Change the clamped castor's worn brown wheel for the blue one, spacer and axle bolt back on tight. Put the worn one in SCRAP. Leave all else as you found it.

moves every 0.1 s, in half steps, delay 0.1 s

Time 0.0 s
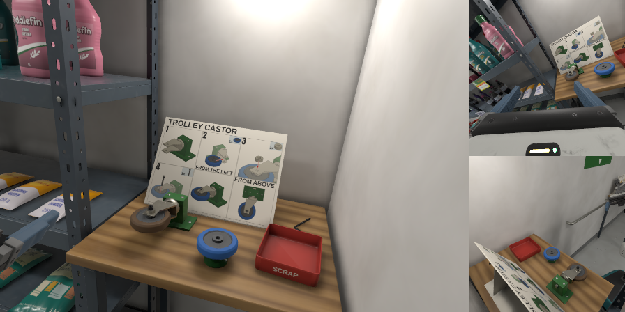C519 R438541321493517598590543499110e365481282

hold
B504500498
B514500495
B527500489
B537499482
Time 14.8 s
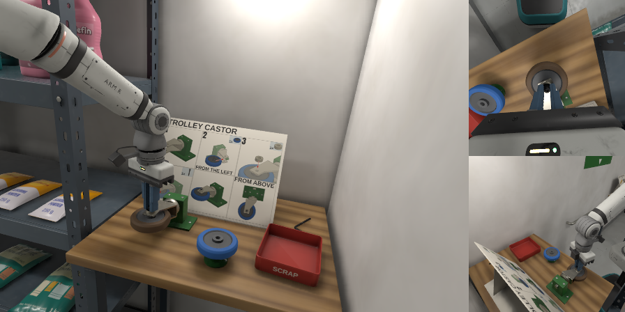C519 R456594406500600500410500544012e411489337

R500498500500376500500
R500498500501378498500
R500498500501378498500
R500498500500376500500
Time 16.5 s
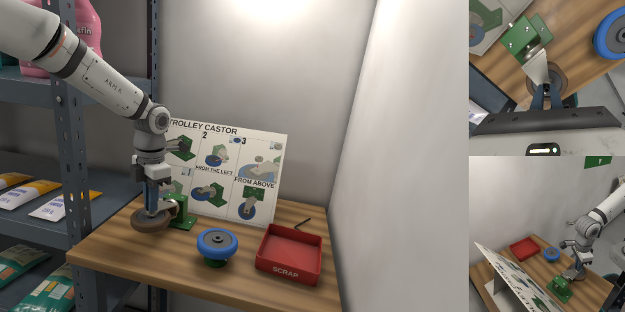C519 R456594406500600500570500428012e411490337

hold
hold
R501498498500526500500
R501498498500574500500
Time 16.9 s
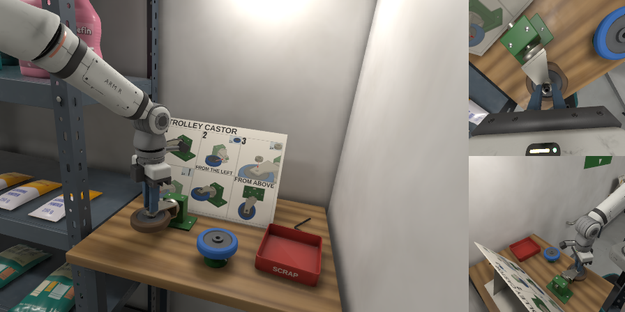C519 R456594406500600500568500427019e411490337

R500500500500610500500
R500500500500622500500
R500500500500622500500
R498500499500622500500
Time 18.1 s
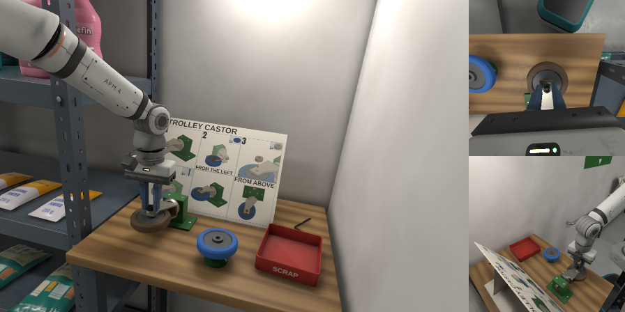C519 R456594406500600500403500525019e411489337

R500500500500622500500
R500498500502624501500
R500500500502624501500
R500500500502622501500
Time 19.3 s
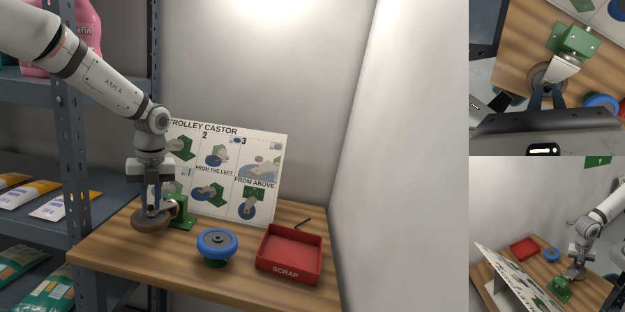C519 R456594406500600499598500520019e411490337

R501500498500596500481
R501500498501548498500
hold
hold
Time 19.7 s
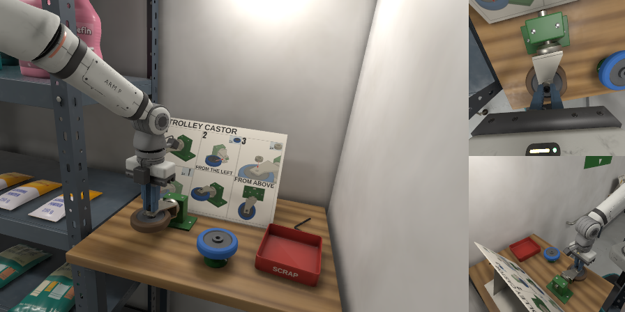C519 R456594406500600500594500466012e411490337

R500500500500472500500
R500500500500426500500
R500498500500392500500
R500498500500378500500
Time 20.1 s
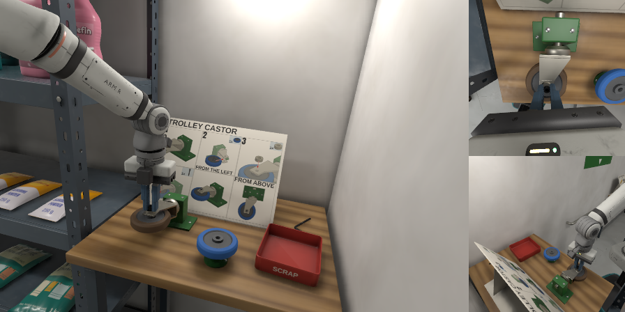C519 R456594406500600500599500511012e411490337

R500498500500376500500
R500498500500378500500
R500498500500378500500
R500498500500378500500
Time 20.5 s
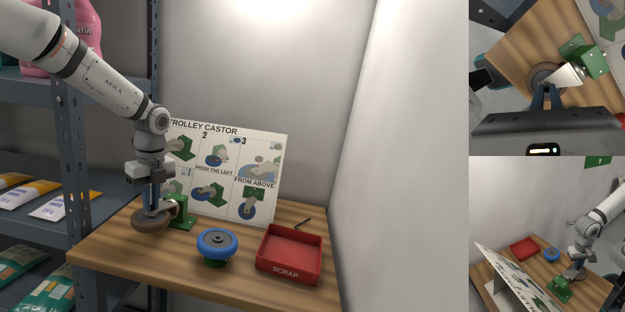C519 R456594406500600500563500578012e411490337

R500498500501376498500
R500498500501376498500
R500498500498378499500
R500498500498378499500
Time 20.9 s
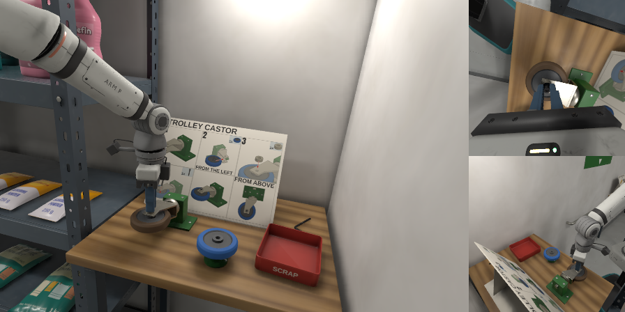C519 R456594406500600500467500595012e411490337

R500498500500376500500
R498498499500376500500
R501498498500378500500
R501498498500378500500
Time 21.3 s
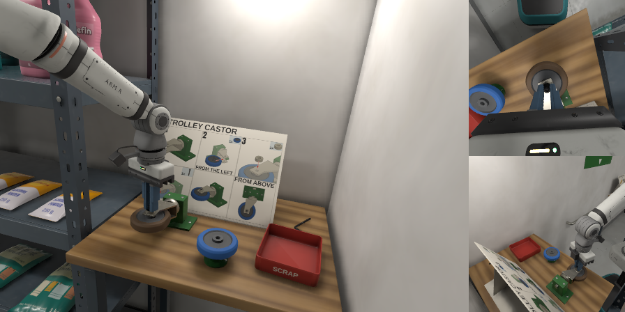C519 R456594406500600500410500544012e411490337

R501498498501378498500
R501498498501376498500
R501498498500376500500
R501498498498378499500
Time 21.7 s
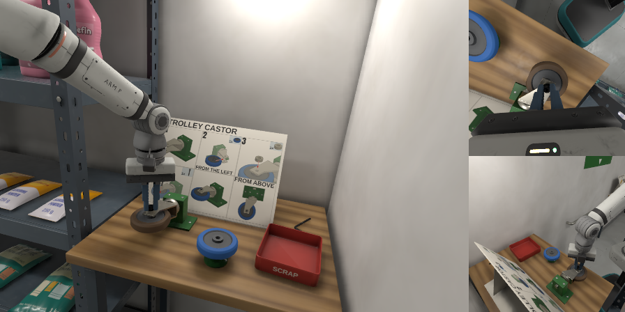C519 R456594406500600500410500457012e411489337

R501498498499378497500
R501498498501376498500
R501498498500376500500
R501498498500378500500
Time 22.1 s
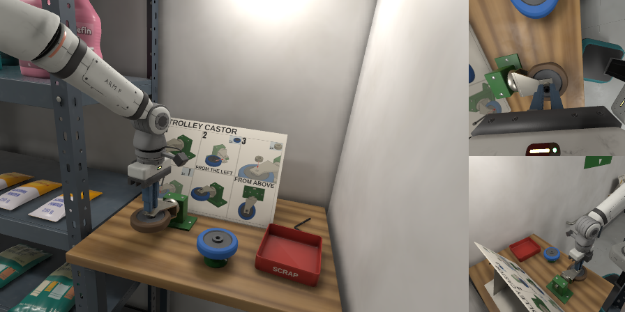C519 R456594406500600500478500403012e411490337

R501498498501378498500
R501498498501378498500
R500498500500404500500
R500498500500450500500
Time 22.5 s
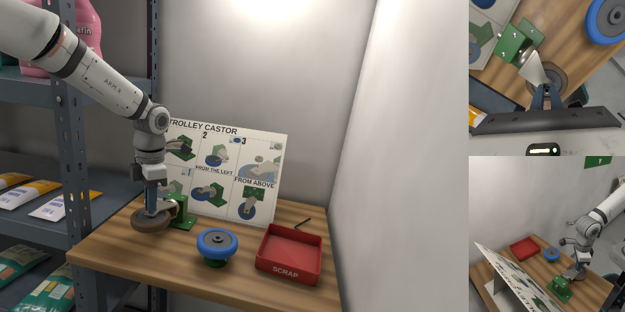C519 R456594406500600500560500420012e411489337

hold
hold
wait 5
R500498500500500500510
R500498500500500500507
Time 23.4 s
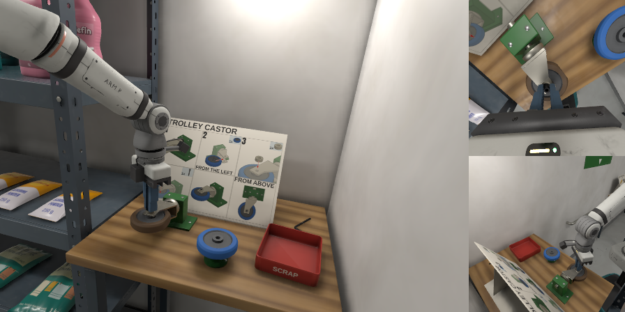C519 R456594406500600500570500428012e411490337

hold
hold
R500500500500528500500
R500500500500574500500
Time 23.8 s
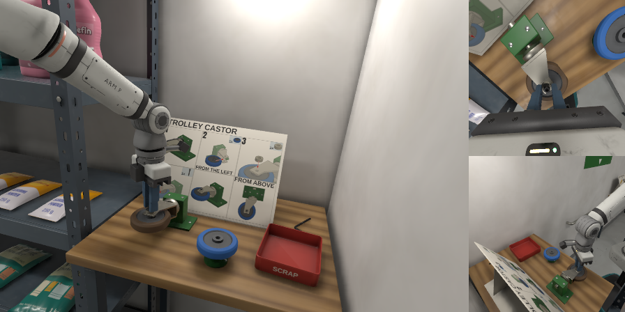C519 R456593406500600500570500428019e411489337

R500500500500610500500
R501498498500622500500
R501498498500622500500
R500500500500622500500
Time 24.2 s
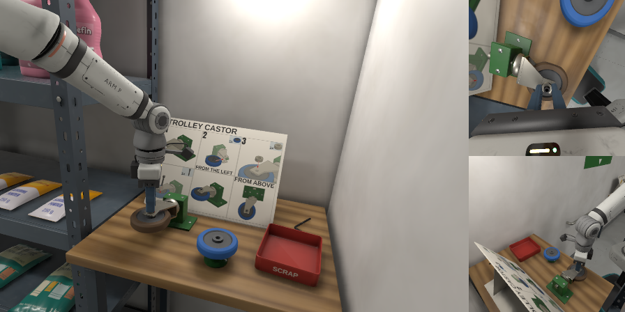C519 R456593406500600500508500400019e411489337

R500500500500622500500
R500500500500624500500
R498500499500624500500
R498500499500622500500
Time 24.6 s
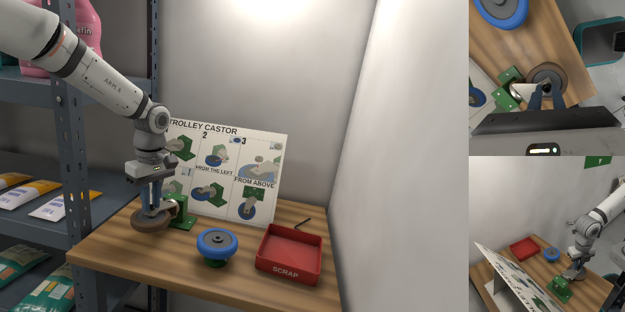C519 R456593406500600500428500431019e411489337

R500500500500622500500
R500498500502624501500
R500500500502624501500
R500500500500622500500
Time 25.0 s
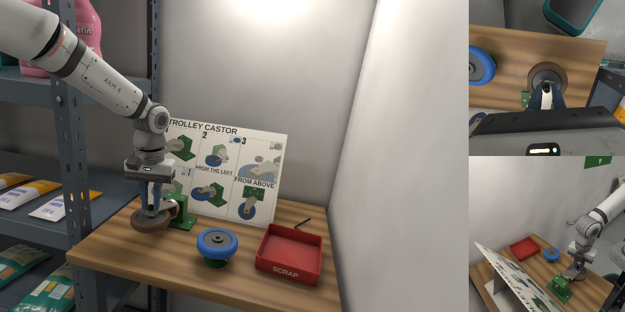C519 R456593406500600500401500514019e411489337

R500500500499622502500
R500500500502622501500
R500500500502624501500
R500498500500624500500
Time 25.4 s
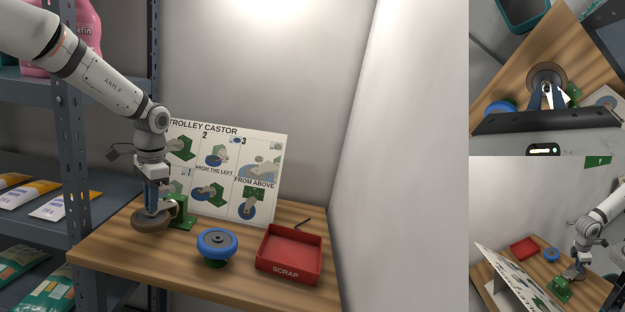C519 R456593406500600500449500586019e411489337

R500498500500622500500
R500500500500622500500
R498500499502622501500
R500500500502624501500
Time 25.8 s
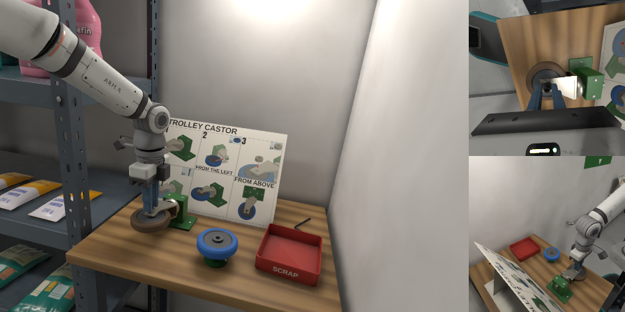C519 R456593406500600500535500594019e411489337

R500498500500624500500
R500500500500622500500
R500500500500622500500
R500500500500622500500
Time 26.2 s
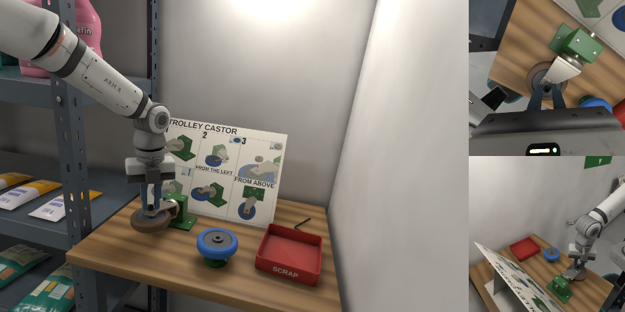C519 R456593406500600500595500531019e411489337

R500500500500596500481
R500500500500550500500
hold
hold
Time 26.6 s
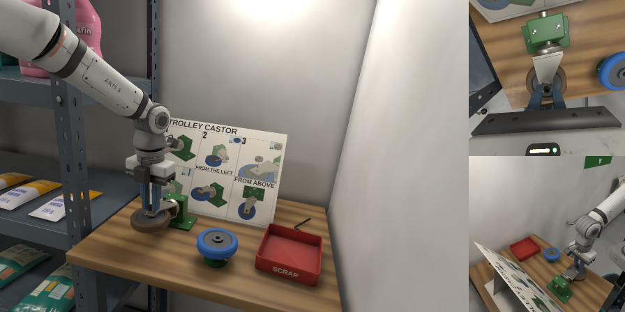C519 R456593406500600499594500466015e411490337

hold
hold
R500498500500472500500
R500498500500424500500
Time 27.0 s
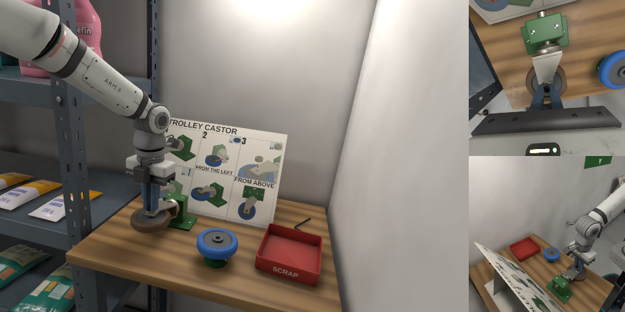C519 R456593406500600499594500466011e411490337

R500498500500390500500
R500498500500380500500
R500498500500378500500
R500498500500378500500
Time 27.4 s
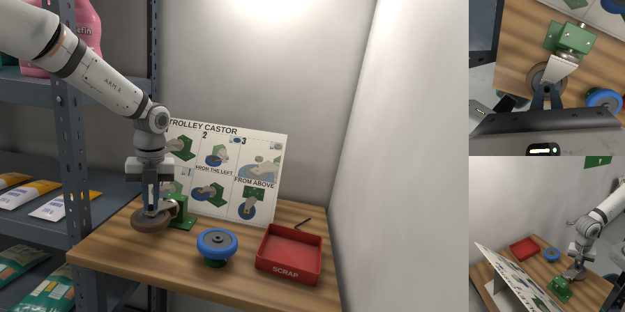C519 R456593406500600500594500533011e411489337

R500498500500378500500
R500498500500376500500
R500498500500376500500
R500498500500378500500
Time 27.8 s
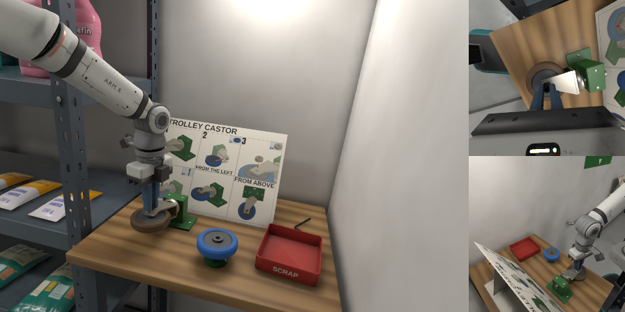C519 R456593406500600500533500594011e411489337

R500498500500378500500
R500498500500376500500
R500498500500376500500
R500498500501378498500
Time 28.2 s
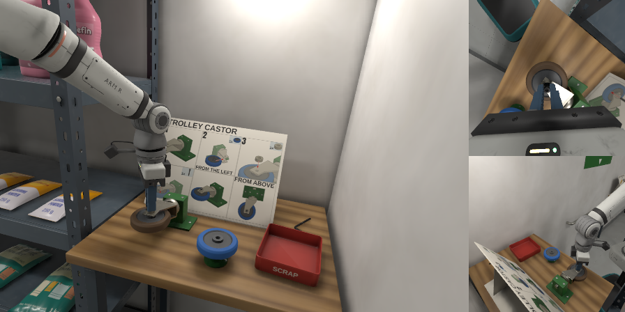C519 R456593406499600500438500578011e411490337

R500498500501378498500
R500498500500376500500
R500498500498376499500
R500498500501378498500
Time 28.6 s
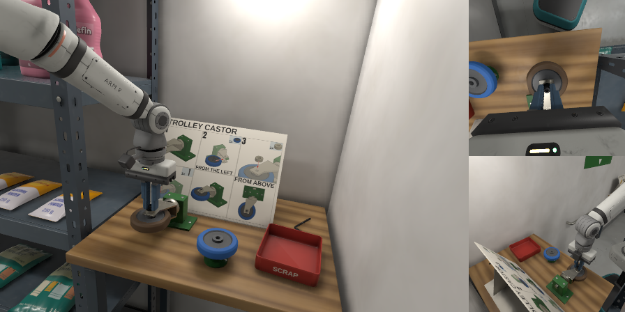C519 R456593406499600500401499511011e411489337

R500498500501378498500
R500498500500378500500
R500498500500376500500
R500498500501376498500
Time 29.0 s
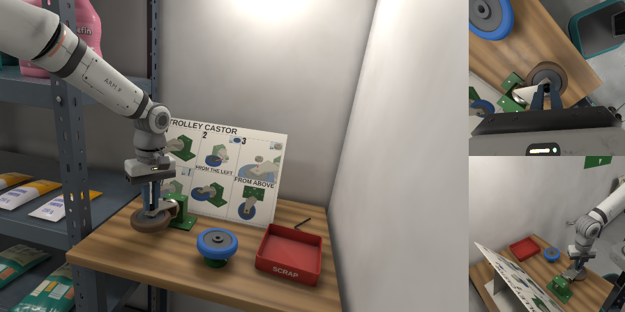C519 R456593406499600500429499430011e411489337

R500498500501378498500
R500498500501378498500
R500498500500378500500
R500498500500376500500
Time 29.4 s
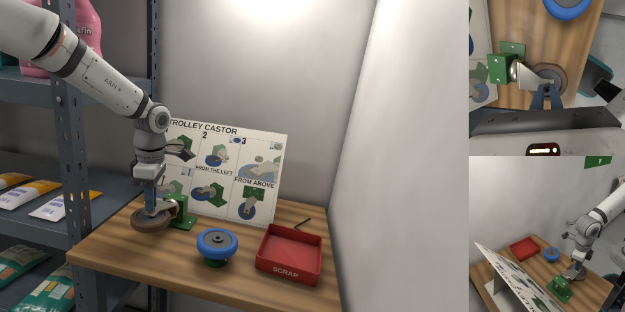C519 R456593406500600500510500401011e411489337

R500498500500404500500
R500498500501452498500
hold
R500498500500498500500
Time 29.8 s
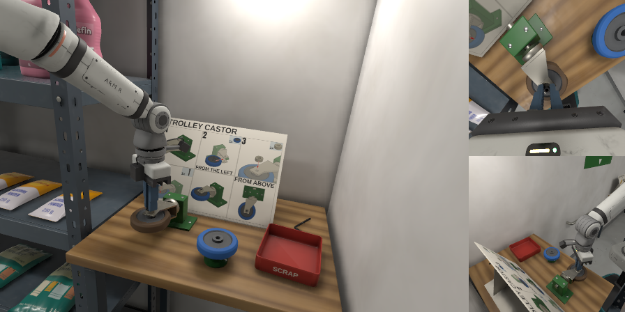C519 R456593406500600500569500428011e411489337

hold
hold
R500498500500500500510
R500498500500500500507
hold
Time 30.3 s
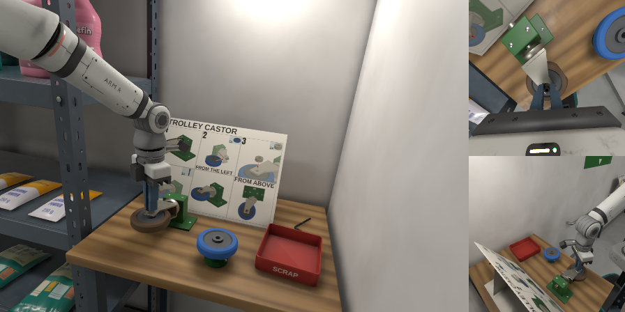C519 R456593406500600500570500428011e411489337

hold
R498500499500526500500
R498500499500568500500
R501498498500600500500
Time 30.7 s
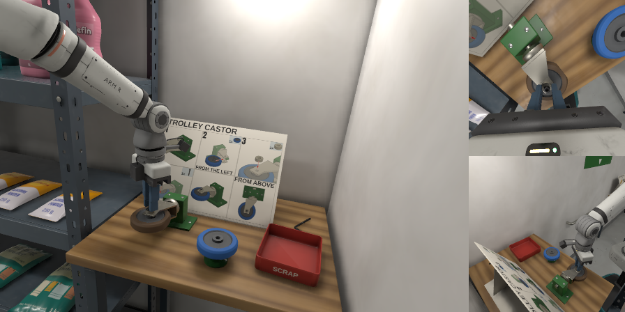C519 R456593406500600500565500424018e411489336

R501498498500610500500
R500498500500612500500
R500498500500612500500
R500498500500612500500
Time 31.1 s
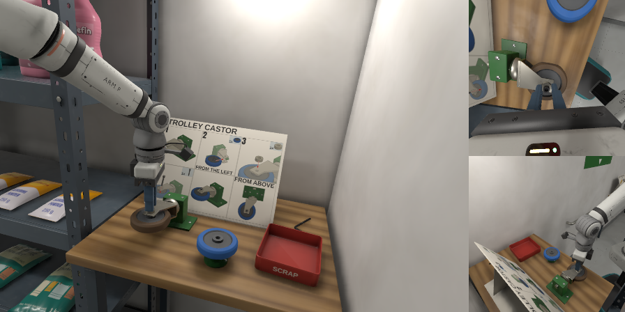C519 R456593406500600500494500400018e411489336

R500498500500612500500
R500496500500612500500
R500496500502612501500
R500498500502612501500
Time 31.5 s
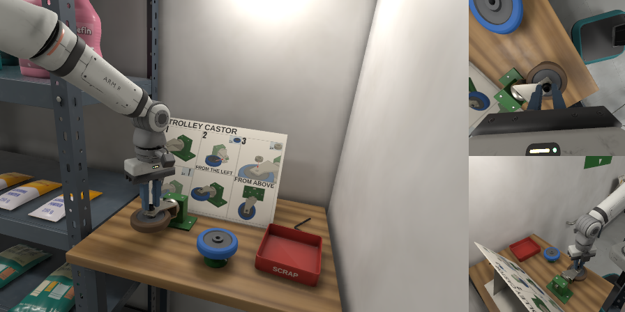C519 R456592406500600500423500436018e411489336

R500498500500612500500
R500498500499612502500
R500498500500612500500
R500498500500588500481
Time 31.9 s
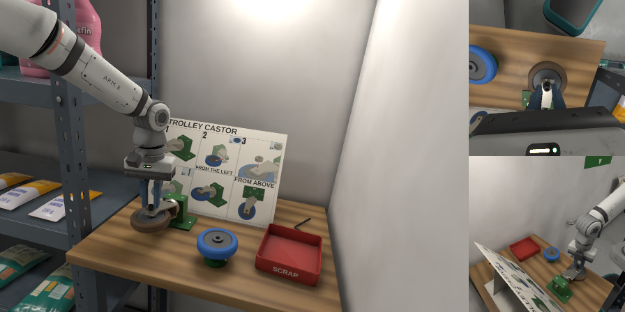C519 R456592406500600500403500522018e411489336

R498498499500544500500
R500500500
hold
hold
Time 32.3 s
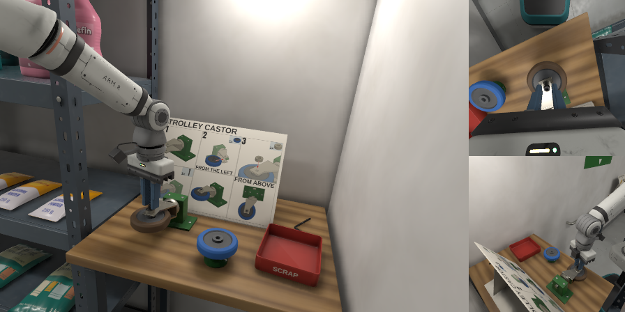C519 R456591406500600500413500550018e411489336

hold
hold
hold
R500498500500476500500
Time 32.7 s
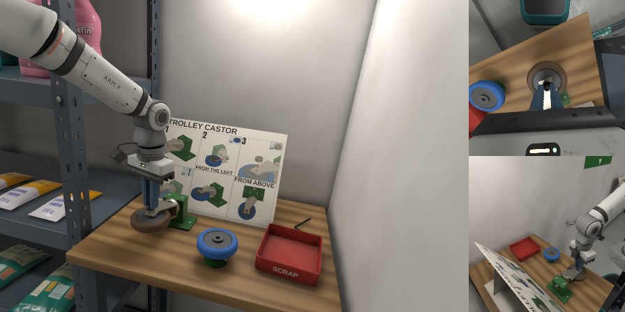C519 R456592406500600500413500550012e411489336

R500498500500432500500
R500498500500400500500
R500498500500390500500
R500498500500388500500
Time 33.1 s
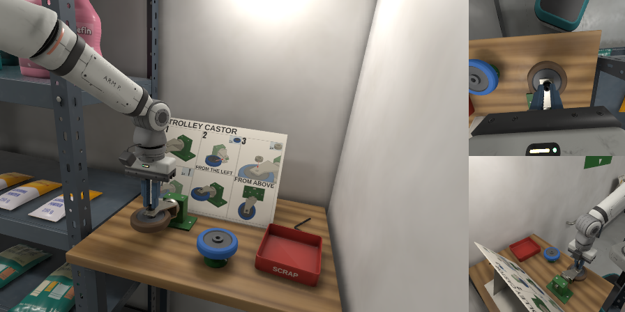C519 R456592406500600500401500510012e411489336

R500498500500388500500
R500498500500388500500
R500498500500388500500
R500498500500388500500
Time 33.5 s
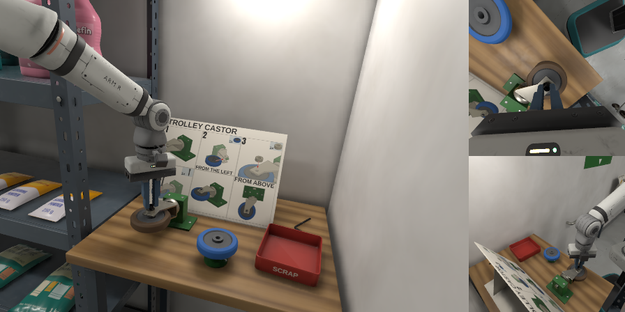C519 R456592406500600500424500434012e411489336

R500498500501388498500
R500498500501388498500
R500498500500388500500
R501500498500388500500
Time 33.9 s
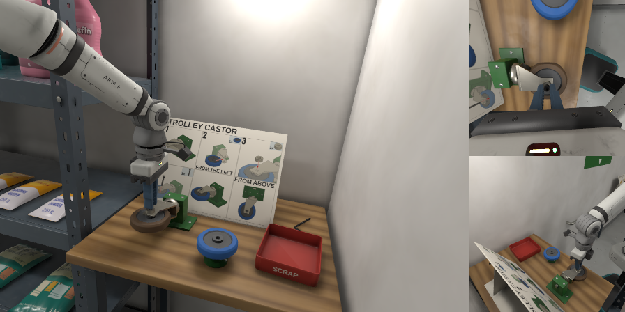C519 R456591406500600500496500400012e411489336

R501500498500388500500
R498500499500412500500
R500500500500456500500
R500500500
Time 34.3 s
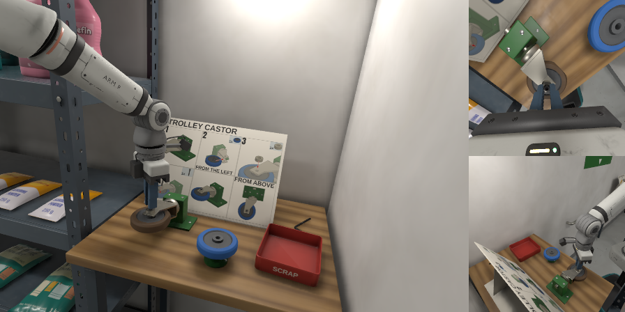C519 R456591406500600500566500425012e411489336

hold
hold
R500498500500500500518
hold
hold
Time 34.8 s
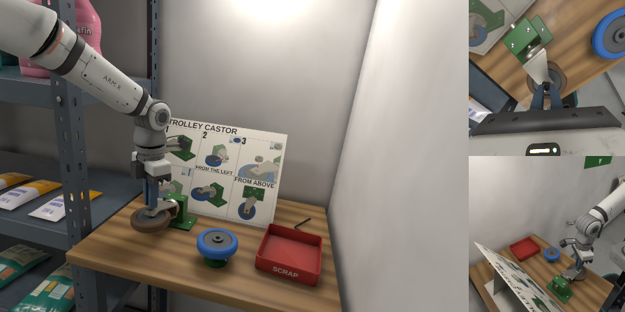C519 R456591406500600500570500428012e411489336

hold
hold
hold
R500504500
R500512500
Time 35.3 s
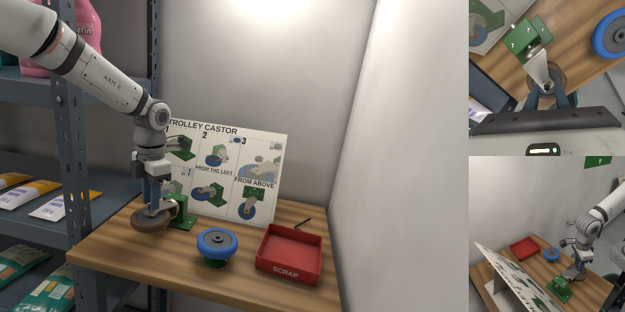C519 R456591406500600500570500428030e411489336

R500518500
R498520499
R498514499
R500506500
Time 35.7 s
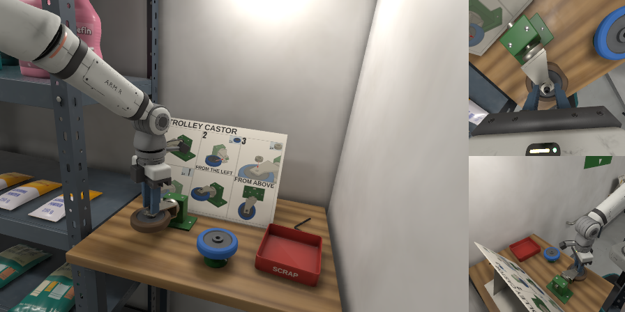C519 R456594406500600500570500428030e412490337

hold
R501500498500500500470
hold
hold
hold
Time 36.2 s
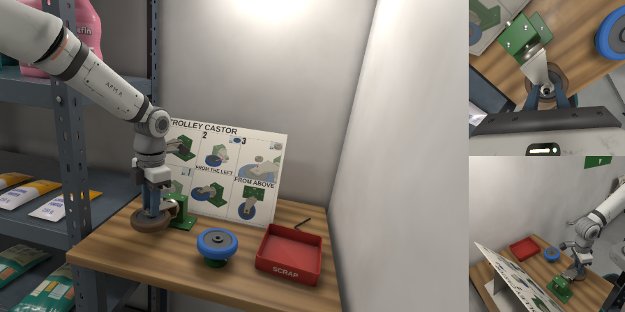C519 R456595406500600500570500428028e412490337

hold
hold
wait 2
R500490500
R500480500
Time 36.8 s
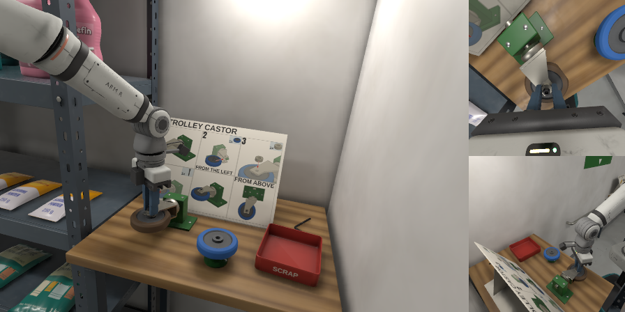C519 R456595406500600500570500428019e412490337

R500468500
R500458500
R500444500
R502438501
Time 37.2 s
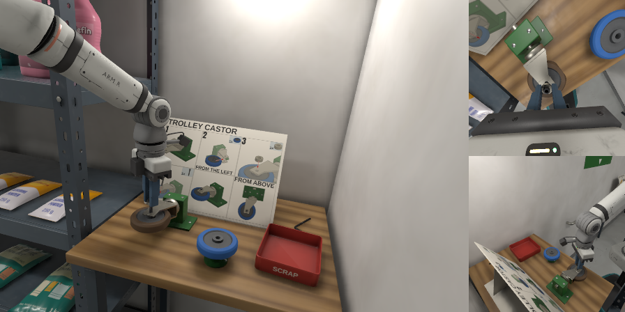C519 R456588406500600500570500428019e410489335

R523448508500504500500
R550466517500506500500
R578486525500510500500
R593498530500512500500
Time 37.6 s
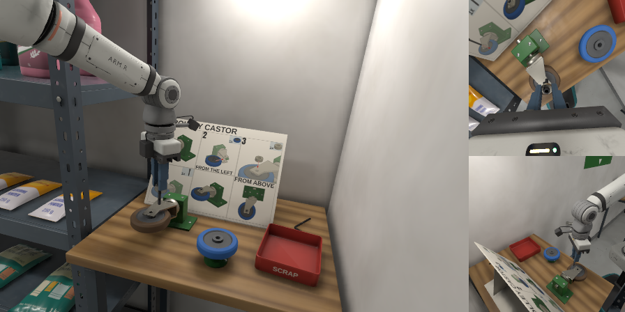C519 R463578408500600500567500426019e411489334

R601504532500512500500
R603504533498512499500
R595510531499512497500
R582520526501510498500
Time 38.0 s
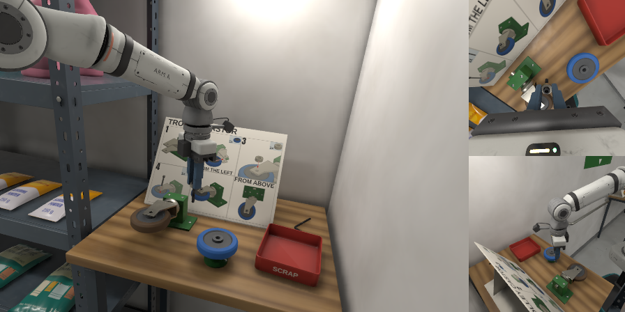C519 R484579415499600499560500420019e424497344

R555542517
R529564509501504498500
R510580503
R503580499
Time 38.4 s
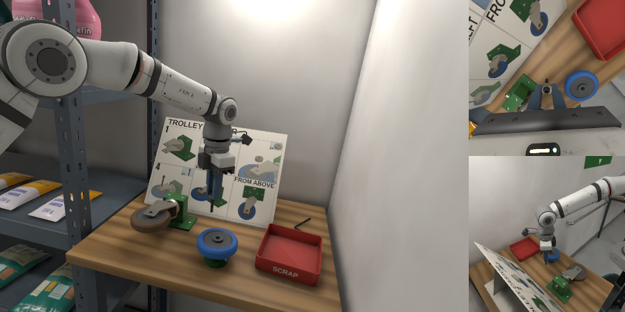C519 R495590418500600500557500418019e433505351

R498550499
R498518499
hold
hold
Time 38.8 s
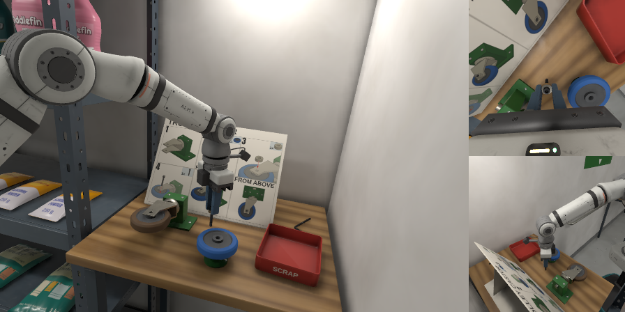C519 R495599418500600500557500418019e435508353

R500502500
R500518500
R500534500
R500542500
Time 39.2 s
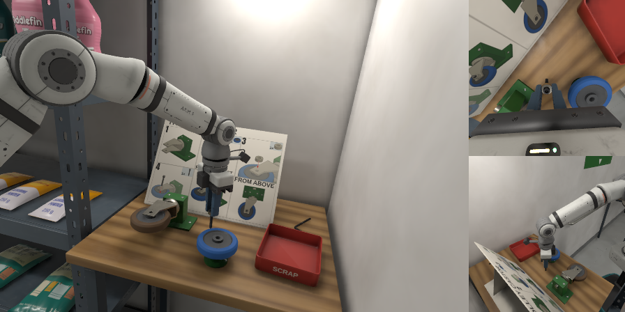C519 R495601418500600500557500418019e435508353

R500540500
R500538500
R500536500
R500536500
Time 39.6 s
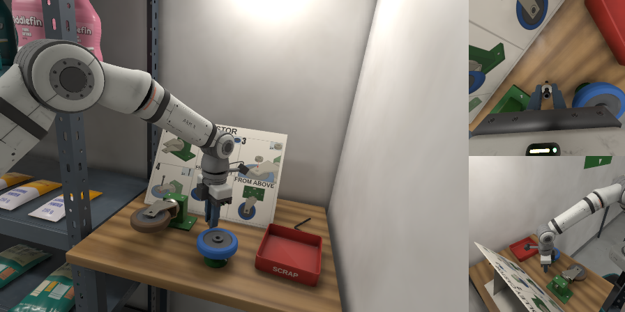C519 R495610418500600500557500418019e437511355

R500534500
R500526500
R498516499
hold
